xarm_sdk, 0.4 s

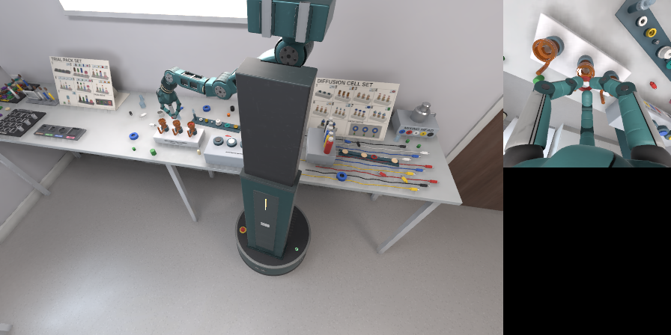R 93 609 168, 0 0 -100, 19 -98 0, 14, tips 0 -16 152, 11 7 151, -15 9 152. Base. Camera -693 -166 986, 57 25 -79, 36 -93 -3
arm.set_servo_cartesian([92.9, 609.2, 168.4, 179.8, 0.0, 11.1])
arm.set_gripper_position(81)
arm.move_thumb(0.0, -15.9, 151.8)
arm.move_index(11.3, 6.5, 151.4)
arm.move_middle(-14.9, 8.6, 151.7)
base.move(0.0, 0.0, 0.0)

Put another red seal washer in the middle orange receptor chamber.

arm.set_servo_cartesian([93.6, 609.6, 136.5, 180.0, 0.4, 11.5])
arm.set_gripper_position(0)
arm.move_thumb(0.0, -12.5, 149.7)
arm.move_index(5.5, 3.6, 148.5)
arm.move_middle(-9.1, 4.9, 148.7)
